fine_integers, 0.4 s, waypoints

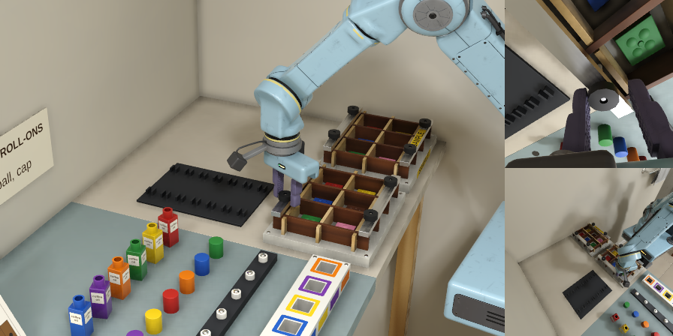R 516 193 76, 0 0 -100, -95 31 0, 34. Camera -123 1366 855, 45 -75 -48, -86 -52 1
51626,19300,7620,-18440,25431,32,3386

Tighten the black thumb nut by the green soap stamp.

51837,19346,12073,-18421,25451,27,7186
